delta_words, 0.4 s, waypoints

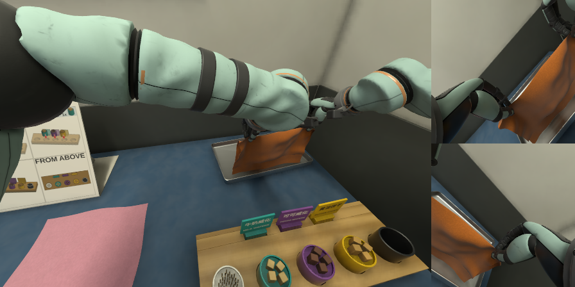R 274 247 405, -3 98 20, -15 -20 97, 0, tips 16 30 105, 17 42 103, 4 41 101. L 88 248 356, -3 98 19, 15 20 -97, 0, tips 15 -31 105, 18 -43 103, 4 -41 101. Base. Camera 411, -1 61 79, 100 2 0

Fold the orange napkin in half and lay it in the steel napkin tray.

R up 27 near 2t501507498i500498500m500499500 L up 27 near 2t501493498i500503499m500501500 B500500500
